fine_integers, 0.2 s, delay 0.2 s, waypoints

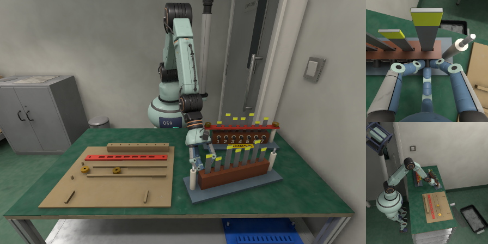R 580 147 55, 59 17 -79, -14 -94 -31, 6, tips 0 -12 145, 11 8 146, -6 4 143. Base. Camera 1039 66 493, -88 1 -47, 1 100 0
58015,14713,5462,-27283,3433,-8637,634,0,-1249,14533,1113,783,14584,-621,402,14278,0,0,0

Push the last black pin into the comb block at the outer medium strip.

58632,14885,5486,-27324,3434,-8652,0,0,-577,14229,395,-368,14046,-157,108,14009,-3,-37,0
